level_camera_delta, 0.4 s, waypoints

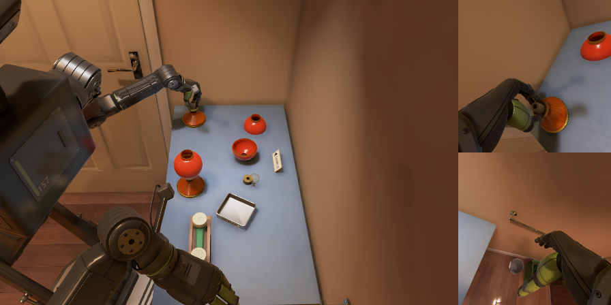R -45 665 241, 0 100 0, 96 0 -29, 96, tips 15 -12 123, 21 106 124, 4 106 125, -13 107 122, -28 104 102. L -142 959 1111, -1 100 1, -52 0 -85, 27, tips 15 -26 124, 24 -68 125, 6 -68 125, -10 -40 60, -21 -39 54. Base. Camera 1054, 1 75 66, 100 -1 0

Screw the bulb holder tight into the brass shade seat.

R501501499500500500500 L502499501502402499501t500501500i500499500m500501500r500499504l500499504 B500500500
